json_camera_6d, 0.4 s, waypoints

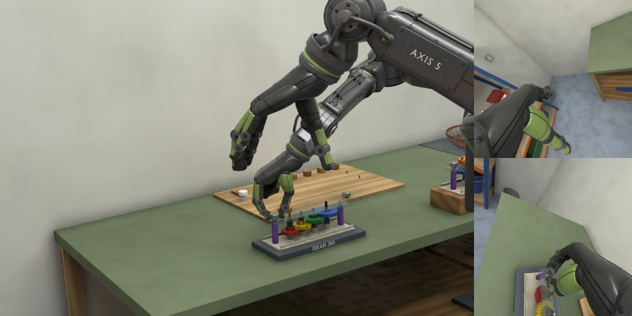R 81 120 1724, 5 96 26, -100 4 5, 12, tips 14 32 124, 23 61 125, 7 58 125, -10 43 56, -22 41 51. L 66 3 1082, 6 96 27, 94 3 -34, 96, tips 15 12 123, 21 -106 124, 4 -106 125, -13 -107 122, -28 -104 102. Base. Camera 1517, -6 -96 -26
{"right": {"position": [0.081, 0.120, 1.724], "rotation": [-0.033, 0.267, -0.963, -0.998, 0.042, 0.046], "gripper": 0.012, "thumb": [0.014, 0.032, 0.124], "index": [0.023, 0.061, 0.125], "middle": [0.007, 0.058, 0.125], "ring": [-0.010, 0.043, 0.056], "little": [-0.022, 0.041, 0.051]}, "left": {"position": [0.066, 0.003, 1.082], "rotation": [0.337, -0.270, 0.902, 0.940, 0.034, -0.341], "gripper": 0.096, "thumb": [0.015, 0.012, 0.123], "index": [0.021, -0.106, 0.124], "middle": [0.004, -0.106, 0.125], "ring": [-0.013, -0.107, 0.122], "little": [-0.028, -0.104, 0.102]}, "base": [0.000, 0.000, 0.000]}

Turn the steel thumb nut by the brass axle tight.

{"right": {"position": [0.082, 0.119, 1.722], "rotation": [-0.358, 0.267, -0.895, -0.932, -0.046, 0.359], "gripper": 0.000, "thumb": [0.018, 0.054, 0.116], "index": [0.021, 0.051, 0.122], "middle": [0.006, 0.047, 0.120], "ring": [-0.010, 0.044, 0.055], "little": [-0.021, 0.041, 0.051]}, "left": {"position": [0.066, 0.003, 1.081], "rotation": [0.337, -0.270, 0.902, 0.940, 0.035, -0.340], "gripper": 0.096, "thumb": [0.015, 0.012, 0.123], "index": [0.021, -0.106, 0.124], "middle": [0.004, -0.106, 0.125], "ring": [-0.013, -0.107, 0.122], "little": [-0.028, -0.104, 0.102]}, "base": [0.000, 0.000, 0.000]}
